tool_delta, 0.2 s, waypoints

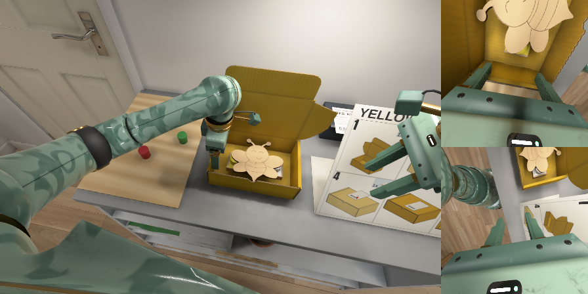R 272 325 166, -25 97 5, 21 0 98, 44. L -3 498 344, -1 100 1, -20 1 -98, 92. Base. Head 20 54. Camera 568, 0 81 58, 100 0 0

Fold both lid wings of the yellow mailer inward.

R500500500500500500500 L480500501500500500500 B500500500 E499500
